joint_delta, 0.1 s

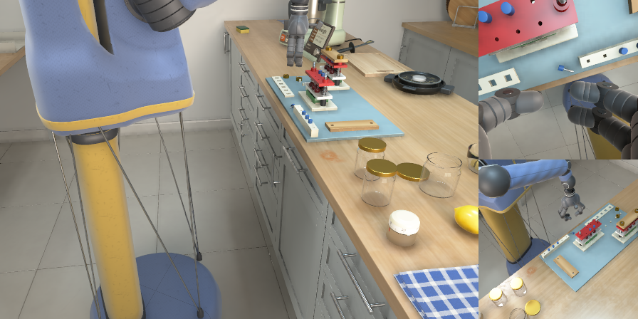R joints 120 21 -117 123 -63 15 -44, 605 -22 1098, 0 0 -100, -61 -79 0, 27, tips 0 -27 159, 15 22 160, -15 22 160. Torso joints 777. Base. Camera -206 -1273 1518, 37 79 -48, 91 -42 0

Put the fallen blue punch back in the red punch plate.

R490501504499495494614496t500504499i500499499m500498499 T499 B500500500
